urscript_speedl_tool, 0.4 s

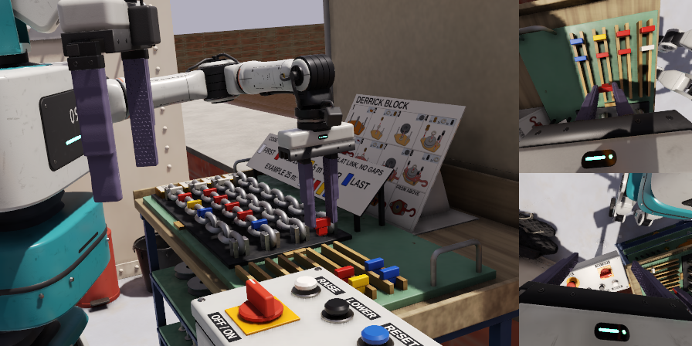R -143 126 571, 0 100 0, 7 0 100, 128. L 86 333 993, 0 100 0, -91 0 -41, 33. Base. Camera 454, -2 24 97, 100 8 0

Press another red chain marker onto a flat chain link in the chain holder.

speedl(in_tool([0.000, 0.000, 0.000, 0.00, 0.00, 0.00]), a=5) # right
rq_move(0) # right
speedl(in_tool([-0.234, -0.012, -0.020, 0.00, 0.00, 0.00]), a=5) # left
rq_move(209) # left
set_base([0.000, 0.000, 0.000])
